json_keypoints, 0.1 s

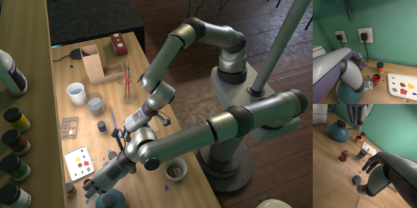R 636 78 861, 0 0 -100, 100 -1 0, 47, tips 16 19 137, 25 84 138, 6 83 138, -11 31 88. L 829 217 906, 41 -29 -86, -77 -61 -17, 49, tips 17 -19 137, 26 -85 138, 6 -84 137, -11 -30 88. Camera 727 551 1690, -22 -58 -79, -94 35 0
{"right": {"points": [636.0, 77.7, 980.8, 602.3, 78.3, 860.8, 669.7, 77.7, 860.8], "thumb": [16.4, 19.4, 136.8], "index": [25.4, 83.6, 137.7], "middle": [5.5, 83.0, 137.7], "ring": [-10.9, 30.7, 88.4]}, "left": {"points": [778.9, 251.7, 1009.9, 801.7, 196.1, 900.5, 855.3, 238.4, 912.0], "thumb": [16.6, -18.8, 136.5], "index": [25.5, -84.6, 137.9], "middle": [5.5, -84.4, 137.5], "ring": [-10.9, -30.4, 88.3]}}

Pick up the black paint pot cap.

{"right": {"points": [635.1, 77.7, 979.1, 601.6, 78.5, 859.1, 668.9, 77.8, 859.2], "thumb": [16.8, 20.0, 136.5], "index": [25.4, 83.0, 137.9], "middle": [5.5, 83.0, 137.5], "ring": [-10.9, 30.3, 88.4]}, "left": {"points": [780.4, 250.2, 1002.5, 804.1, 194.3, 893.4, 857.4, 236.5, 905.2], "thumb": [16.8, -18.5, 136.6], "index": [25.4, -84.9, 137.9], "ring": [-10.9, -30.3, 87.9]}}
